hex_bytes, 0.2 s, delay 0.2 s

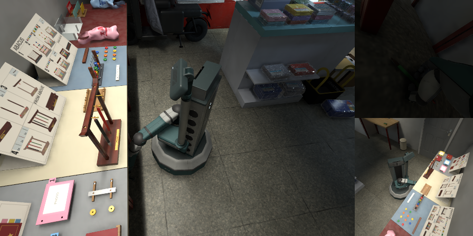R -436 1578 419, -9 99 8, -68 0 -74, 9, tips 17 30 106, 18 64 107, 6 43 75. Base. Camera 1576, 3 80 60, 100 -4 0

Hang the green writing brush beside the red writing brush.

800800800800800800FFF80080080080E7BE800800800800800800800
